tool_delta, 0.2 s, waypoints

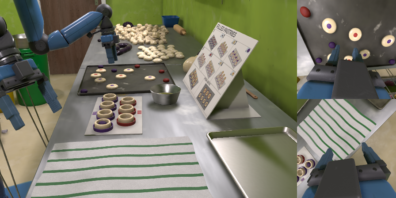R -253 285 635, 48 82 -30, -52 0 -85, 94. L -177 372 1461, 13 99 -4, -18 -1 -98, 43. Base. Camera 456, -1 37 93, 100 1 0

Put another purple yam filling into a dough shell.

R500500500 L490464505501497500500 B500500500
